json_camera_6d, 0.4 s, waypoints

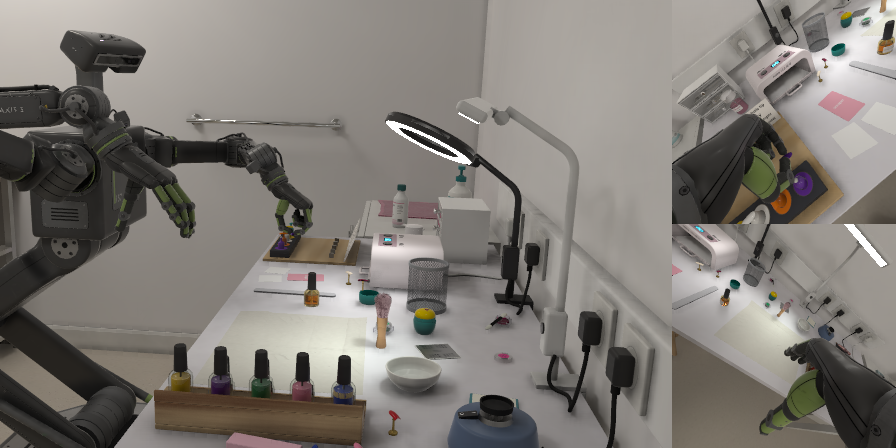R -304 5 1141, -3 98 21, 100 5 -8, 96, tips 15 -12 123, 21 106 124, 4 106 125, -13 107 122, -28 104 102. L -106 31 1730, -5 100 6, -96 -7 27, 0, tips 17 -35 106, 19 -54 108, 7 -43 70, -10 -41 62, -21 -40 56. Base. Camera 455, 3 -98 -21
{"right": {"position": [-0.304, 0.005, 1.141], "rotation": [0.093, -0.208, 0.974, 0.995, 0.051, -0.085], "gripper": 0.096, "thumb": [0.015, -0.012, 0.123], "index": [0.021, 0.106, 0.124], "middle": [0.004, 0.106, 0.125], "ring": [-0.013, 0.107, 0.122], "little": [-0.028, 0.104, 0.102]}, "left": {"position": [-0.106, 0.031, 1.730], "rotation": [-0.271, 0.045, -0.962, -0.961, -0.066, 0.267], "gripper": 0.000, "thumb": [0.017, -0.035, 0.106], "index": [0.019, -0.054, 0.108], "middle": [0.007, -0.043, 0.070], "ring": [-0.010, -0.041, 0.062], "little": [-0.021, -0.040, 0.056]}, "base": [0.000, 0.000, 0.000]}

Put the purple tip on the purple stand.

{"right": {"position": [-0.303, 0.005, 1.141], "rotation": [0.093, -0.206, 0.974, 0.995, 0.050, -0.085], "gripper": 0.096, "thumb": [0.015, -0.012, 0.123], "index": [0.021, 0.106, 0.124], "middle": [0.004, 0.106, 0.125], "ring": [-0.013, 0.107, 0.122], "little": [-0.028, 0.104, 0.102]}, "left": {"position": [-0.130, 0.029, 1.737], "rotation": [-0.270, 0.045, -0.962, -0.961, -0.069, 0.267], "gripper": 0.000, "thumb": [0.017, -0.037, 0.106], "index": [0.019, -0.051, 0.107], "middle": [0.007, -0.043, 0.070], "ring": [-0.010, -0.041, 0.062], "little": [-0.021, -0.040, 0.056]}, "base": [0.000, 0.000, 0.000]}
